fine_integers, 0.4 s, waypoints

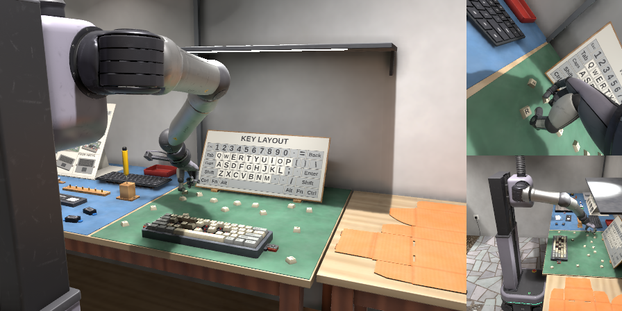R 576 40 26, -2 -1 -100, 100 -2 -2, 13, tips 15 22 90, 15 58 91, 6 37 62, -8 34 55. Base. Camera -497 -587 421, 89 39 -22, 40 -92 -1
57581,4013,2628,-22452,-21918,328,1291,1471,2155,9013,1459,5756,9127,558,3655,6219,-828,3382,5494,0,0,0

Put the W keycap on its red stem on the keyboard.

61928,7145,2358,-18931,-25006,80,1306,1473,2148,9014,1463,5743,9121,559,3657,6229,-829,3347,5457,0,15,1
